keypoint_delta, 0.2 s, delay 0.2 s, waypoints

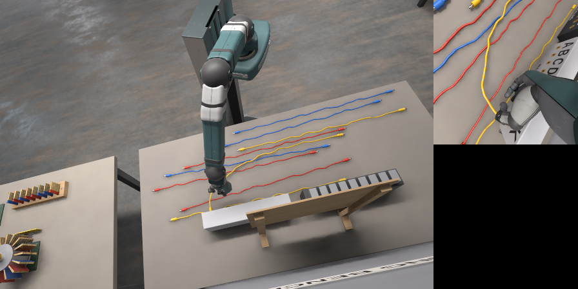R -212 1095 285, -63 76 -19, 77 64 1, 6, tips 18 32 107, 18 62 108, 7 43 74. Base. Camera 2004, -17 89 43, 98 18 0

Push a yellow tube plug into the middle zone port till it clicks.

R522498534493499528499502512t500500500i500500500m500500500 B500500500
